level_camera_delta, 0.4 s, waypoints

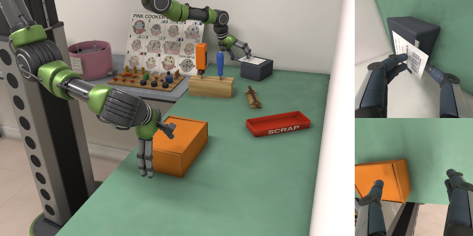R -81 573 847, 17 97 19, -43 24 -87, 126, tips 0 -75 146, 12 74 147, -12 74 147. L 302 614 1708, 73 64 -25, -49 74 46, 25, tips 0 22 145, 12 -21 147, -12 -21 147. Base. Camera 696, -2 48 88, 100 5 0

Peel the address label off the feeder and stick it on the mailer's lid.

R500500499500499500500t500500500i500500500m500500500 L498496502500500501485t500492500i500508500m500509500 B500500500
